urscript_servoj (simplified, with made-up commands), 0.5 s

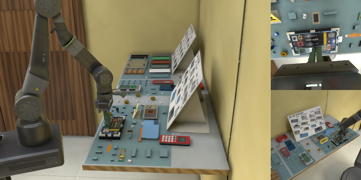R joints -4 26 117 0 38 26, 386 -45 43, 0 0 -100, -37 -93 0, 3. Torso joints 393. Base. Camera 222 -1244 712, 23 89 -39, 96 -26 -4
servoj([-0.0650, 0.4476, 2.0378, -0.0066, 0.6560, 0.4469])
rq_move(247)
set_torso([0.393])
set_base([0.000, 0.000, 0.0000])

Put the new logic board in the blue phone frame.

servoj([-0.0806, 0.4328, 2.1355, -0.0537, 0.4491, 0.5044])
rq_move(254)
